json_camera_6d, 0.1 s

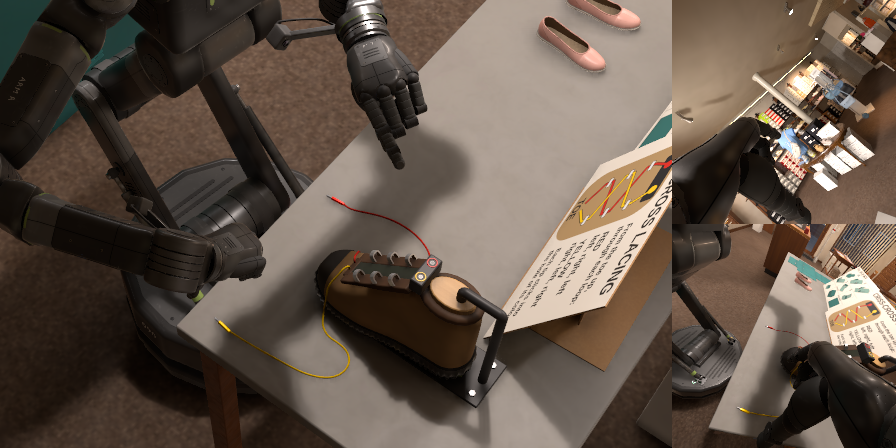R -161 64 1624, -13 44 89, 74 -55 39, 72, tips 15 -12 123, 15 106 124, 6 44 74, -10 40 66, -22 39 59. L 69 -88 1363, 32 92 24, -6 -23 97, 72, tips 15 12 123, 15 -105 124, 6 -43 74, -10 -40 67, -21 -39 59. Base. Camera 1591, 3 -55 -84
{"right": {"position": [-0.161, 0.064, 1.624], "rotation": [-0.664, -0.704, 0.252, 0.735, -0.554, 0.390], "gripper": 0.072, "thumb": [0.015, -0.012, 0.123], "index": [0.015, 0.106, 0.124], "middle": [0.006, 0.044, 0.074], "ring": [-0.010, 0.040, 0.066], "little": [-0.022, 0.039, 0.059]}, "left": {"position": [0.069, -0.088, 1.363], "rotation": [-0.945, 0.326, 0.023, -0.056, -0.233, 0.971], "gripper": 0.072, "thumb": [0.015, 0.012, 0.123], "index": [0.015, -0.105, 0.124], "middle": [0.006, -0.043, 0.074], "ring": [-0.010, -0.040, 0.067], "little": [-0.021, -0.039, 0.059]}, "base": [0.000, 0.000, 0.000]}

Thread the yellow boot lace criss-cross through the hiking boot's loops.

{"right": {"position": [-0.160, 0.063, 1.625], "rotation": [-0.664, -0.704, 0.252, 0.735, -0.555, 0.389], "gripper": 0.072, "thumb": [0.015, -0.012, 0.123], "index": [0.016, 0.106, 0.124], "middle": [0.006, 0.044, 0.074], "ring": [-0.010, 0.040, 0.066], "little": [-0.022, 0.039, 0.059]}, "left": {"position": [0.047, -0.076, 1.379], "rotation": [-0.938, 0.224, 0.265, 0.213, -0.232, 0.949], "gripper": 0.072, "thumb": [0.015, 0.012, 0.123], "index": [0.015, -0.106, 0.124], "middle": [0.006, -0.043, 0.074], "ring": [-0.010, -0.040, 0.067], "little": [-0.021, -0.039, 0.059]}, "base": [0.000, 0.000, 0.000]}
